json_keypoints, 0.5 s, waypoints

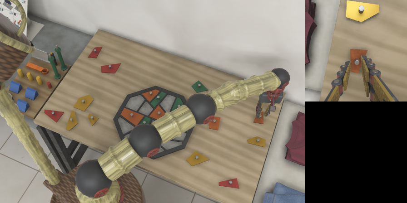R 808 -334 56, 0 -1 -100, -50 87 0, 25. Base. Camera -194 -435 1550, 42 32 -85, 59 -81 -1
{"arm": {"points": [808.0, -333.0, 175.6, 819.1, -353.0, 55.7, 796.6, -314.1, 55.5]}, "base": [0.0, 0.0, 0.000]}

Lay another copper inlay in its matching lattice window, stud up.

{"arm": {"points": [808.5, -332.0, 148.2, 813.3, -341.2, 28.2, 803.3, -323.9, 28.2]}}
